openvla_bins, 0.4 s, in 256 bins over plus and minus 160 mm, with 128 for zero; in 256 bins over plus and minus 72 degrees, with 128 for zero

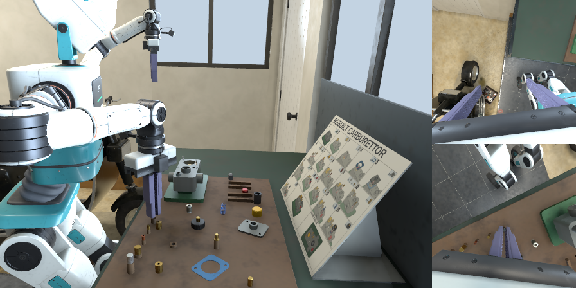R -162 173 810, -2 96 29, 61 -22 76, 8. L -282 -302 1424, -2 96 29, 22 29 -93, 128. Base. Camera 455, 2 -96 -29

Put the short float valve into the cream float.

138 78 147 128 138 131 11 128 128 128 128 128 128 255 128 128 128
